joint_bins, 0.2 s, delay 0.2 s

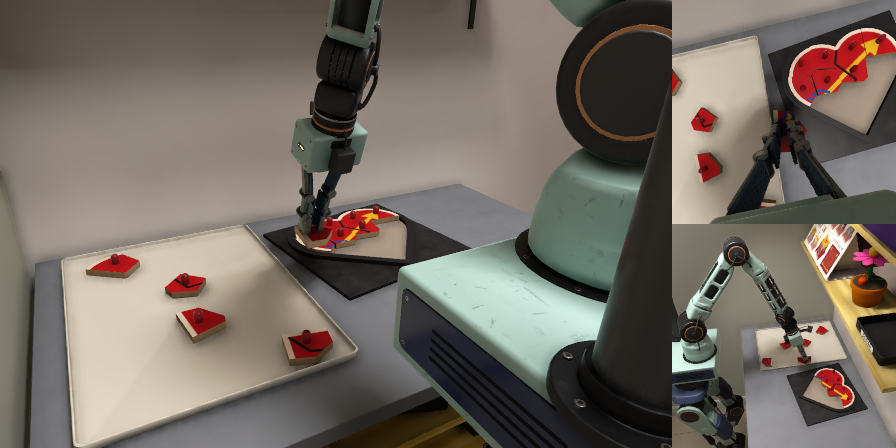R joints -14 33 -10 124 51 7 -48, 513 44 895, 32 4 -95, 9 -100 -1, 12. Torso joints 409. Base. Camera -178 370 1227, 80 -43 -41, -47 -88 2

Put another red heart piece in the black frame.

165 136 146 114 108 149 79 11 128 128 128 128
